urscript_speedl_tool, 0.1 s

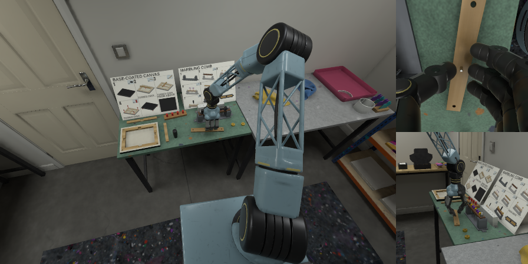R 82 897 742, 0 100 0, 15 0 -99, 15, tips 0 -20 175, 30 19 178, 0 19 178, -30 19 178. Camera 955, 0 80 60, 100 0 0

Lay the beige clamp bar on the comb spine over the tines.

speedl(in_tool([0.000, 0.000, 0.000, 0.00, 0.00, 0.00]), a=5)
rq_move(229)
set_thumb([0.000, -0.032, 0.011])
set_index([0.000, 0.015, 0.007])
set_middle([0.000, 0.020, 0.005])
set_ring([0.000, 0.014, 0.007])
